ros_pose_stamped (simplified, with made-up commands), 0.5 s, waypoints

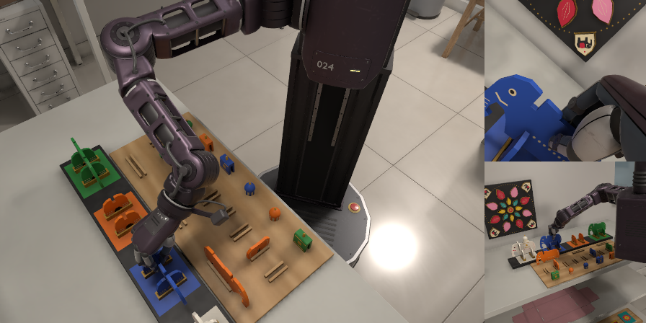R 571 -244 879, 16 -5 -99, 83 -53 16, 1, tips 13 32 104, 21 46 106, 4 45 107, -8 36 47, -18 35 43. Base. Camera 791 -8 1536, -59 -19 -79, -29 96 -1
pose: {position: {x: 0.5708, y: -0.2443, z: 0.8794}, orientation: {x: 0.872, y: 0.481, z: 0.059, w: 0.062}}
gripper: {position: 0.0011}
thumb: {thumb_x: 0.0132, thumb_y: 0.0315, thumb_z: 0.1036}
index: {index_x: 0.0206, index_y: 0.0456, index_z: 0.1062}
middle: {middle_x: 0.0041, middle_y: 0.0448, middle_z: 0.1065}
ring: {ring_x: -0.0081, ring_y: 0.0356, ring_z: 0.0470}
little: {little_x: -0.0183, little_y: 0.0349, little_z: 0.0426}
base: {forward: 0.0000, left: 0.0000, turn_left: 0.000}

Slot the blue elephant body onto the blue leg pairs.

pose: {position: {x: 0.5650, y: -0.2327, z: 0.9161}, orientation: {x: 0.873, y: 0.482, z: 0.054, w: 0.056}}
gripper: {position: 0.0264}
thumb: {thumb_x: 0.0131, thumb_y: 0.0209, thumb_z: 0.1047}
index: {index_x: 0.0199, index_y: 0.0589, index_z: 0.1053}
middle: {middle_x: 0.0049, middle_y: 0.0582, middle_z: 0.1053}
ring: {ring_x: -0.0081, ring_y: 0.0345, ring_z: 0.0522}
little: {little_x: -0.0183, little_y: 0.0339, little_z: 0.0458}
